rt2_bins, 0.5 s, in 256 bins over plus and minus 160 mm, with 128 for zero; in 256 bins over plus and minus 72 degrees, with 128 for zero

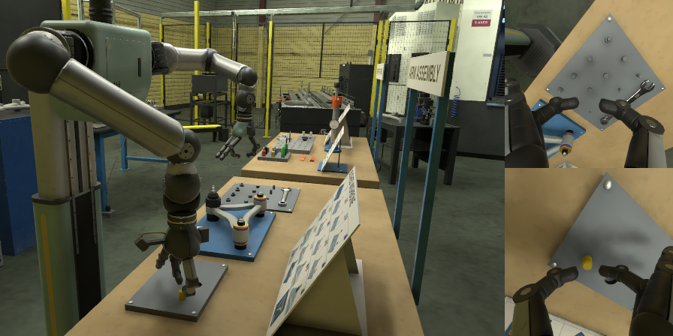R 496 -365 31, 0 0 -100, -71 70 0, 28, tips 0 -24 129, 23 103 129, 0 21 130, -23 102 129. L 372 413 149, -1 0 -100, 72 70 -1, 27, tips 0 23 129, 23 -101 131, 0 -21 130, -23 -102 129. Base. Camera 857 -1073 499, -28 93 -24, 96 29 3

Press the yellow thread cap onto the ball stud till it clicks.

0 129 126 112 128 128 128 200 128 128 128 128 128 128 128 128 128 128 128 128 128 128 128 128 128 128 201 128 128 128 128 128 128 128 128 128 128 128 128 128 128 128
